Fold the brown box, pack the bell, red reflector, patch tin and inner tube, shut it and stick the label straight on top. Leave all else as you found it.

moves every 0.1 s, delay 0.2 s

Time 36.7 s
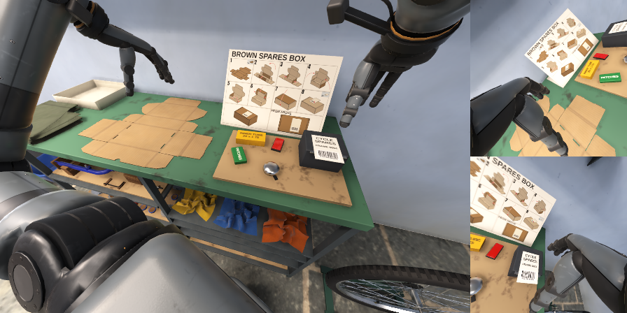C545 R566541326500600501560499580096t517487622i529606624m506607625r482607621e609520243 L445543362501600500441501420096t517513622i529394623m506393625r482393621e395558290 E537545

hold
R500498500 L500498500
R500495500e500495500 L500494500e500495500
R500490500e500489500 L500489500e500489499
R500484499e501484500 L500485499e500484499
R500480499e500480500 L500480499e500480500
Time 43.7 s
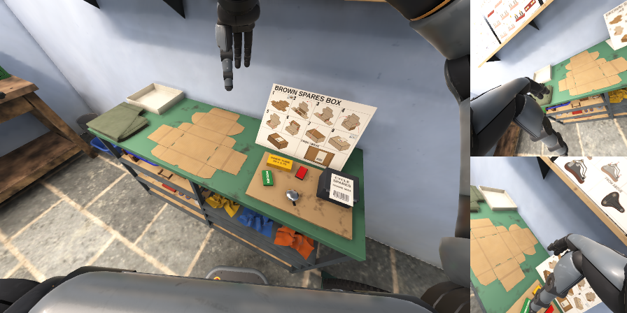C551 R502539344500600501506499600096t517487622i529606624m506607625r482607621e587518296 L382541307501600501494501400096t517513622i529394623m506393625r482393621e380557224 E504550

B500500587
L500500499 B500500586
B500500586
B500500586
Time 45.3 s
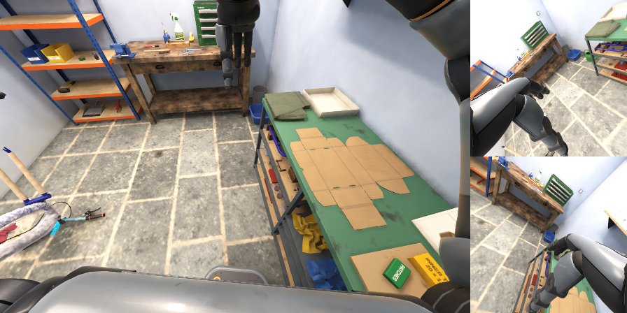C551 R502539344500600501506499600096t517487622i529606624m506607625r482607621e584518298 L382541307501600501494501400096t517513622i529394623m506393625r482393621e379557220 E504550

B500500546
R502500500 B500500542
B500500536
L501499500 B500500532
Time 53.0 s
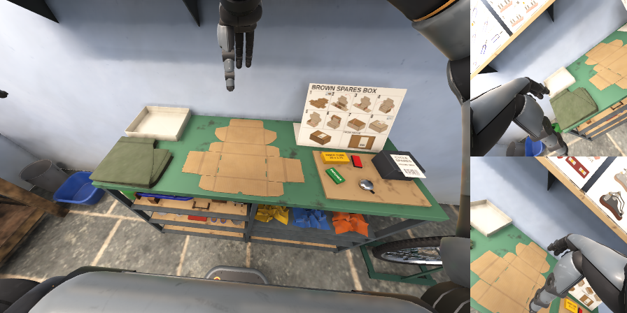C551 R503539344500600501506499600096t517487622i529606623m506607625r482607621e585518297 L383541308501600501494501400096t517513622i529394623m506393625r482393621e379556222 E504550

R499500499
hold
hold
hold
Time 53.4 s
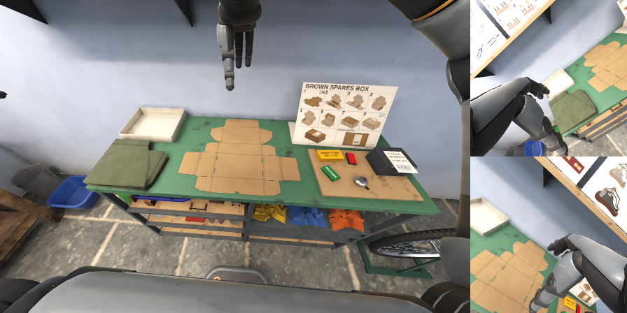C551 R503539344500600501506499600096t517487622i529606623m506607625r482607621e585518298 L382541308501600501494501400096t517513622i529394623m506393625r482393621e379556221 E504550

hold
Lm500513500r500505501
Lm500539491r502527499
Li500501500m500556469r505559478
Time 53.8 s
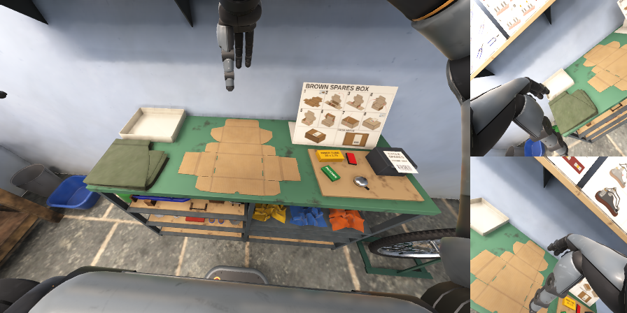C551 R503539344500600501506499600096t517487622i529606623m506607625r482607621e585518298 L382541308501600501494501400096t517513622i529394623m506396625r482394621e379556221 E504550

Lm500546455r504558453
Lm500523462r502534450
Lm500506480
hold
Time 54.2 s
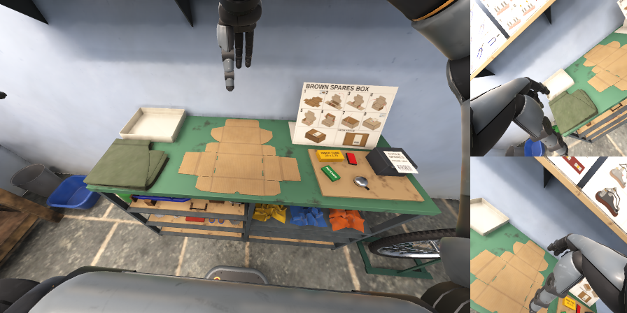C551 R503539344500600501506499600096t517487622i529606624m506607625r482607621e585518298 L382541308501600501494501400071t517513622i529395624m506455582r487460579e379556221 E504550

Lr500500496
hold
R499501499499500501500
R496503497497500504500
R492505494495501508500
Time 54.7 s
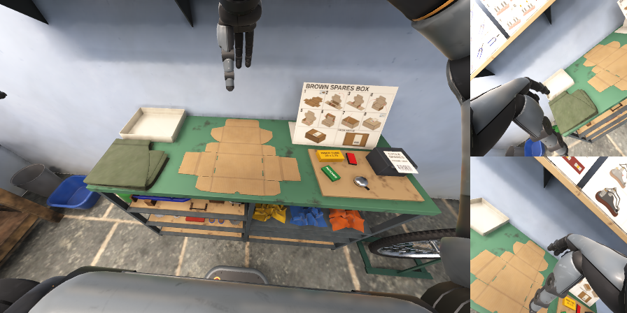C551 R503539344500600501506499600096t517487622i529606624m506607625r482607621e585518298 L382541308501600501494501400071t517513622i529395624m506456575r487460567e379556221 E504550

R488506491493501511500e503505501
R484507488491501514500e504507501
R482506485488502517500e505511503
R479505483485504521500e505515504
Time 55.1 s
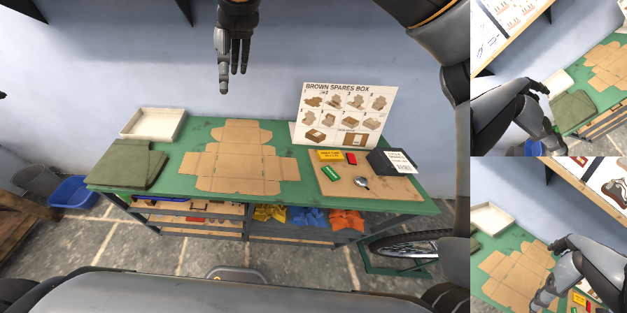C551 R499541341489599494507507600096t517487622i529606623m506607625r482607621e585520299 L382541308501600501494501400071t517513622i529395624m506456575r487460567e379556221 E504550

R476502480481505524500e506517504
R476497478477506525500e506519504
R476490478474509527500e507519503
R477484479469511529500e508524503
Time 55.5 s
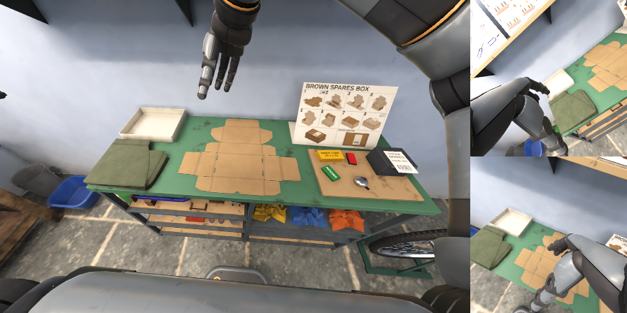C551 R489543333460588474506531595096t517487622i529606623m506607625r482607621e588526300 L382541308501600501494501400071t517513622i529395624m506456575r487460567e379556221 E504550

R481476480464512530500e509526502
R486469485460514530500e509526501
R491462492455515530500e509527500
R497458500450514529500e509529499
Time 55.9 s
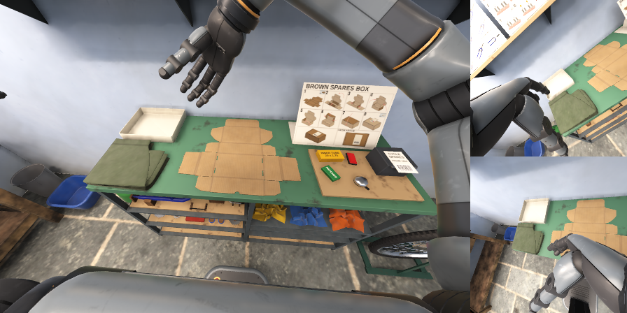C551 R478534323425544451497571570096t517487622i529606623m506607625r482607621e591535302 L382541308501600501494501400071t517513622i529395624m506456575r487460567e379556221 E504550

R502459506447512527500e508530498
R504462511444509525500e506530498
R505466515442505523500e502529499
R505470520441502522500e498529500
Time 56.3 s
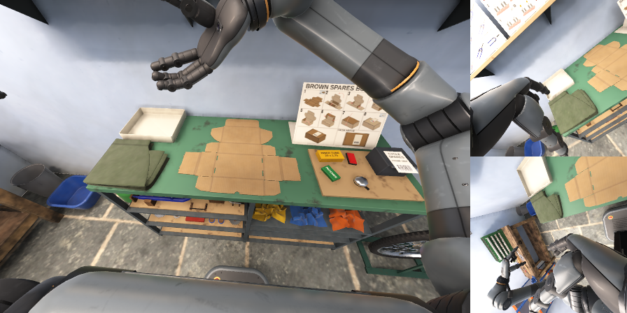C551 R475515322411475463469595509096t517487622i529606623m506607625r482607621e594547301 L382541308501600501494501400071t517513622i529395624m506456575r487460567e379556221 E504550

R504475527443501521500e495529500
R505481537443502520500e493528500
R507490547442503519500e493527499
R507504552441504516500e493527498
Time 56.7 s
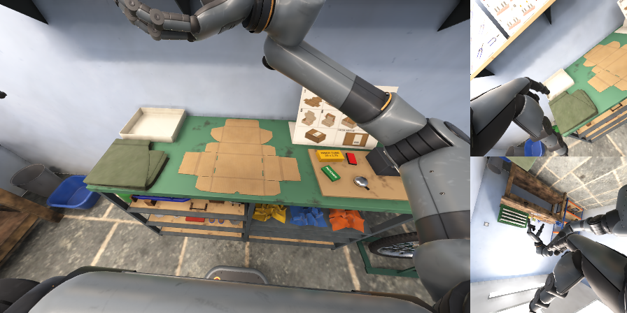C551 R477500333425435511443556440096t517487622i529606623m506607625r482607621e594558301 L382541308501600501494501400071t517513622i529395624m506456575r487460567e379556221 E504550

R505520553441503512500e491527498
R500537546441501508500e491526497
R494554536440498505500
R491568523441496502500e493527493
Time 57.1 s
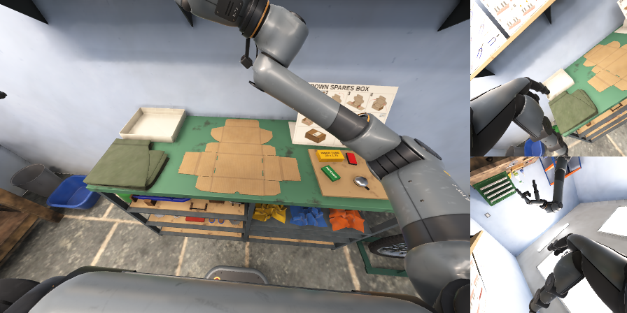C551 R480503360441463571436468430096t517487622i529606623m506607625r482607621e590571300 L382541308501600501494501400071t517513622i529395624m506456575r487460567e379556221 E504550

R491578511441495499500e495527491
R493584497443493496500e497527489
R499585487445493494500e500526486
R506581481450495493500e503524485
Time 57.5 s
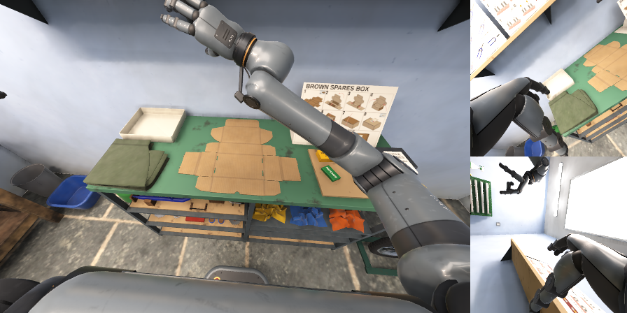C551 R477532369437522575439426470096t517487622i529606623m506607625r482607621e589580298 L382541308501600501494501400071t517513622i529395624m506456575r487460567e379556221 E504550

R515578478456497490500e508520483
R526575479463499486500e513515482
R540570485472502482500e519508482
R555566492481503478500e525502482
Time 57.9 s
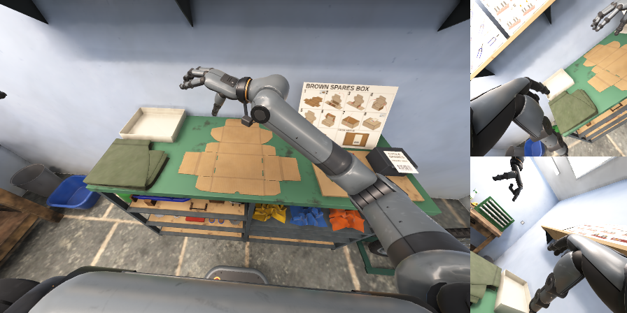C551 R480570360438572532432431523096t517487622i529606623m506607625r482607621e590591291 L382541308501600501494501400071t517513622i529395624m506456575r487460567e379556221 E504550

R566560496488503476500e528497481
R566549498493503476500e527493483
R559538498496502479500e523492486
R552530497497501481500e519492488
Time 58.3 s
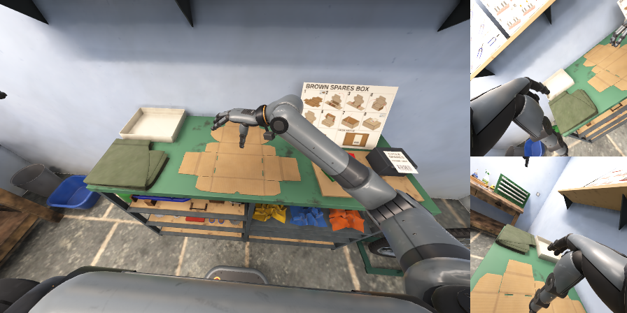C551 R506603355468595507416469545096t517487622i529606623m506607625r482607621e603592280 L382541308501600501494501400071t517513622i529395624m506456575r487460567e379556221 E504550

R543522496497500485500e514492491
R535517496497500488500e511493493
R525512497498500491500e508495495
R515506498498500495500e504497497
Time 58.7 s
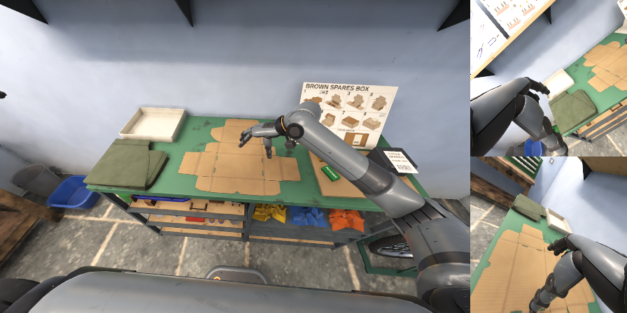C551 R529616353493600502412493547096t517487622i529606623m506607625r482607621e610590275 L382541308501600501494501400071t517513622i529395624m506456575r487460567e379556221 E504550

R506502499499500498500
hold
hold
hold
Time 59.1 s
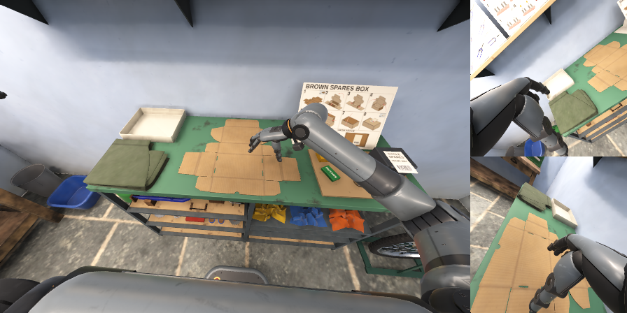C551 R535618352499600500412500547096t517487622i529606623m506607625r482607621e611589274 L382541308501600501494501400071t517513622i529395624m506456575r487460567e379556221 E504550

hold
L500500500
L499503502
L498508504499499500500e500503501
L498514506498497499500e500506502
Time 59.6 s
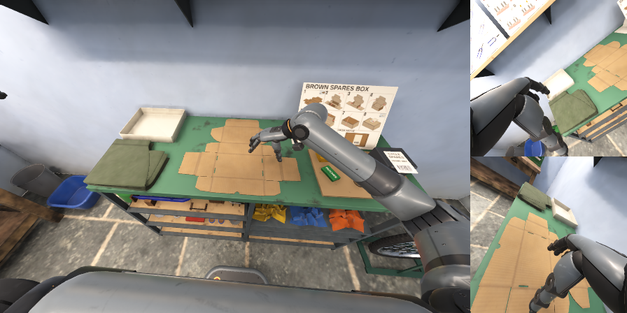C551 R534618352500600500412500547096t517487622i529606623m506607625r482607621e611589274 L382541308501600501494501400071t517513622i529395624m506456575r487460567e379556221 E504550

L498519509498497499500e500509503
L498523511498497499500e500513505
R501500500 L499527514498496499500e500514508
L501532516497496499500e501516508
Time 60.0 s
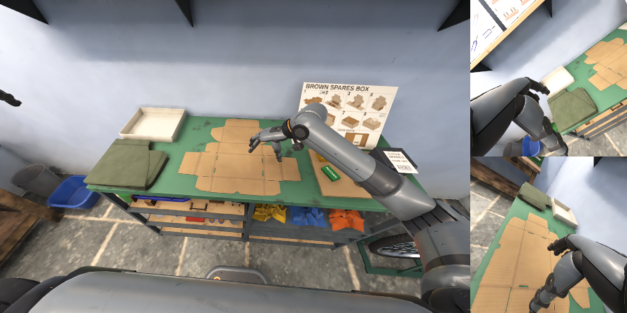C551 R534618352500600500412500547096t517487622i529606623m506607625r482607621e611589274 L381548311502600498498498400071t517513622i529395624m506456575r487460567e379559222 E504550

L504536518497497499500e501515508
L507540519497497500500e502519509
R500500500 L512543520497498500500e503523512
L518544522497499500500e503521512
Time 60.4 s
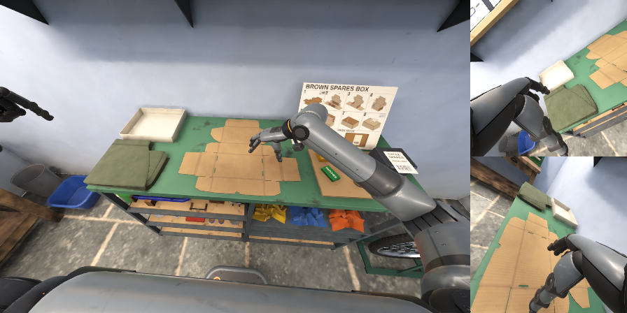C551 R535618352500600500412500547096t517487622i529606623m506607625r482607621e611589274 L382565319504600492504492400071t517513622i529395624m506456575r487460567e380567226 E504550

L523545523497500500500e504522514
L529545523498501500500e506523517
L536544523499503500500e507523518
L542541521499504501500e508524519
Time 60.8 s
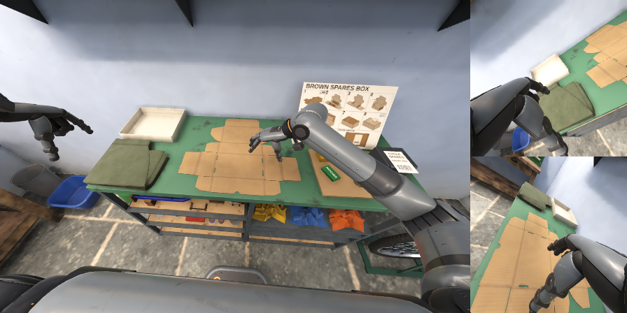C551 R535618352500600500412500547096t517487622i529606623m506607625r482607621e611589274 L390583328504599488504488401071t517513622i529395623m506456575r487460567e381574231 E504550

L548538520500506501500e509522520
L553534518502507500500e510520519
L556531514502508500500e511520519
L559527511503509500500e511518520
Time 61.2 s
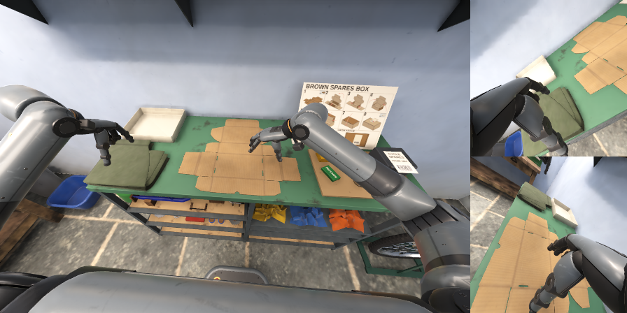C551 R535618352500600500412500547096t517487622i529606623m506607625r482607621e611589274 L413602339502599486496486401071t517513622i529395623m506456575r487460567e385586242 E504550

L560522508504509500500e512516520
L559518505504509500500e512514519
L557515501504510499500e512512518
L555512498504510499500e511511517
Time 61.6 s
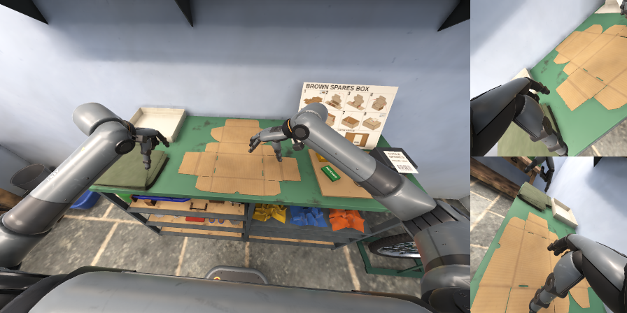C551 R535618352500600500412500547096t517487622i529606623m506607625r482607621e611589274 L438613343499600490483490402071t517513622i529395623m506456575r487460567e390593251 E504550

L550509496504509499500e510509516
L545506494504508498500e509507513
L539504493503508498500e508506511
L532502493503507499500e507504509
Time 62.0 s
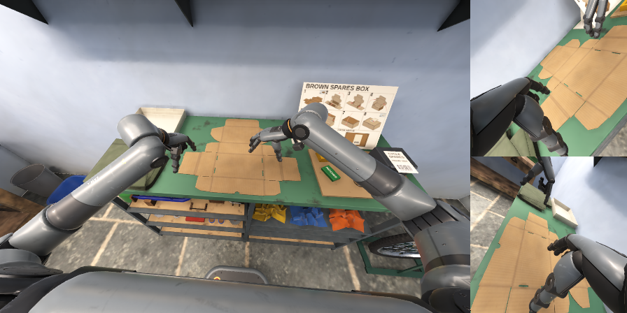C551 R535618352500600500412500547096t517487622i529606623m506607625r482607621e611589274 L461617342499600496469496405071t517513622i529395623m506456575r487460567e394596259 E504550

L525502494503505499500e506503507
L518502495502504499500e504502505
L511501496
L505500498
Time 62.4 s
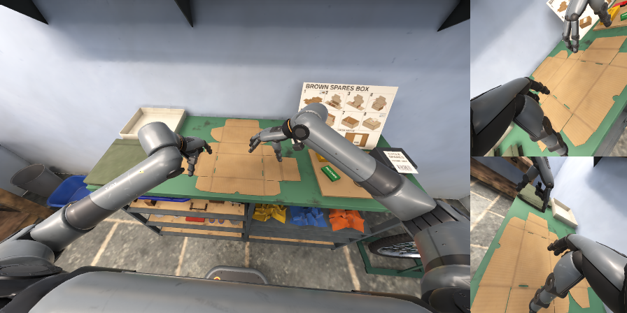C551 R535618352500600500412500547096t517487622i529606623m506607625r482607621e611589274 L472618340499600500462499408071t517513622i529395623m506456575r487460567e396598262 E504550

hold
hold
R500500500500500499500t500501500i500499500m500499500r500499500 Lt500499500i500503501
Rt500506502i499494501m500493500r501493500 L500500500500501499500t500494502i499512502
Rt500511502i499489501m500488500r501488500 Lt500488502i498516499
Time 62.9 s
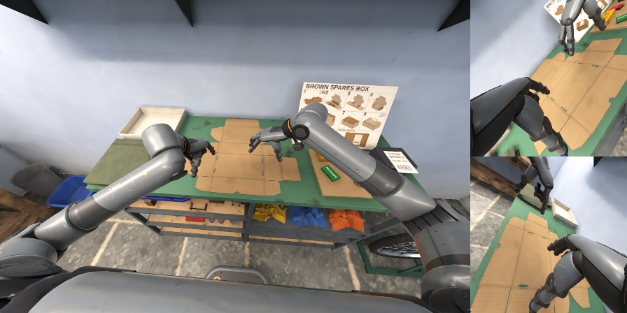C551 R535618352500600500412500547096t517487622i529606623m506607625r482607621e611589274 L474618340500600500460500408071t517513622i529395623m506456575r487460567e397598263 E504550

R500500499500501500500t500515501i499486501m500488500r501488500 L500499500500500500500t500486501i499513497
Rt500513500i499488500m500488500r501488500 Lt500490499i499510490
Rt500509499i500495500m500494500r500495500 Lt500492494i499511486
Rt500503500i500496500m500495500r500495500 L500500500t500489486i499507490
